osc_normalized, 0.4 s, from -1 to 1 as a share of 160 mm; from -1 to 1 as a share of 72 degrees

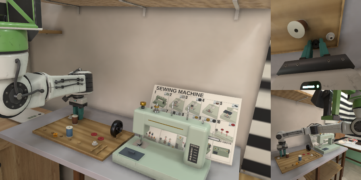R 878 396 23, 0 0 -100, -19 98 0, 26. Base. Camera 126 -556 540, 78 57 -27, 60 -79 6

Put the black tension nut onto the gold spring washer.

[-0.008, -0.235, 0.383, 0.001, -0.003, 0.049, 0.65, 0.000, 0.000, 0.000]
